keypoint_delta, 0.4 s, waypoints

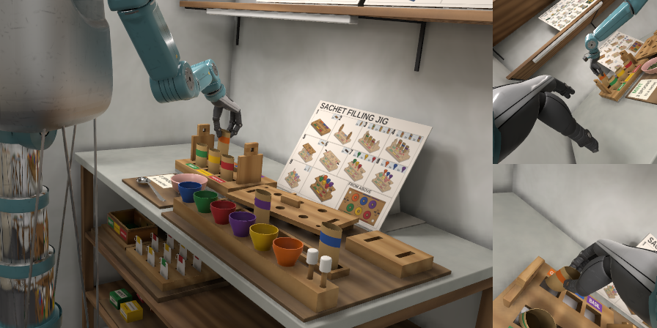R -45 354 1676, -6 99 9, 83 0 56, 18, tips 15 30 124, 21 62 125, 5 63 125. L -473 263 1691, 50 86 14, -83 51 -23, 96, tips 15 12 123, 21 -106 124, 4 -106 125. Base. Camera 495, 2 26 97, 100 -7 0

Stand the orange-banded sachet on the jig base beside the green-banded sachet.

R500502500512500508488500492t502514496i499492497m500496499 L500499500 B500500500
